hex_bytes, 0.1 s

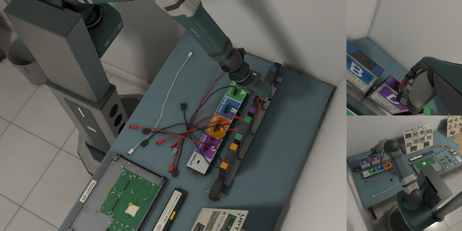R 217 1275 694, 3 100 4, 88 0 -47, 0, tips 17 36 106, 19 54 109, 6 45 63. Base. Camera 1431, -7 89 45, 100 7 0

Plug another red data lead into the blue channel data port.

8038027DA800800800FFF800800800800800800800800800800800800
